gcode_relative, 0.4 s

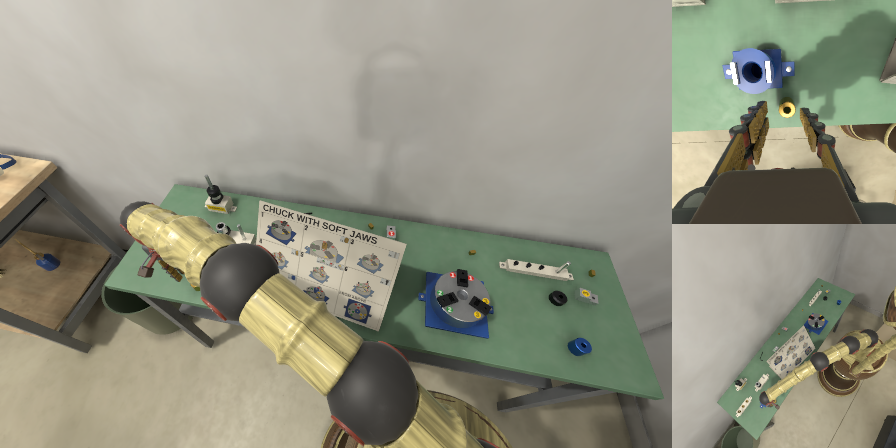R 363 739 81, 0 0 -100, 2 -100 0, 48. Base. Camera 48 219 917, 58 12 -81, 21 -98 1

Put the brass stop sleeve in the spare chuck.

G91 G1 X-0.7 Y-0.3 Z-1.5 A-0.2 B0.1 C0.0 S47.7
